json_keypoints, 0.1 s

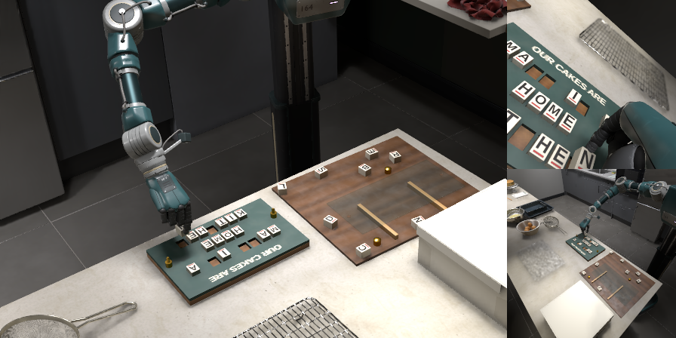R 474 -489 74, 0 1 -100, 96 29 0, 13, tips 15 27 124, 16 65 126, 6 45 63, -10 42 56, -22 41 51. Base. Camera 1990 -693 1268, -80 21 -57, 30 95 -7
{"arm": {"points": [473.6, -490.3, 194.4, 458.3, -494.0, 74.3, 489.4, -484.4, 74.5], "thumb": [15.3, 27.4, 123.9], "index": [15.6, 65.1, 125.7], "middle": [6.3, 44.7, 62.6], "ring": [-10.4, 42.1, 56.1], "little": [-21.6, 40.9, 51.1]}, "base": [0.0, 0.0, 0.000]}

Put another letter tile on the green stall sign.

{"arm": {"points": [473.8, -492.6, 184.0, 465.3, -494.9, 63.9, 484.5, -489.4, 64.1], "thumb": [16.4, 39.8, 120.6], "index": [17.4, 52.6, 121.6], "ring": [-10.6, 42.3, 55.7], "little": [-21.2, 40.8, 51.2]}, "base": [-0.2, -0.1, 0.000]}
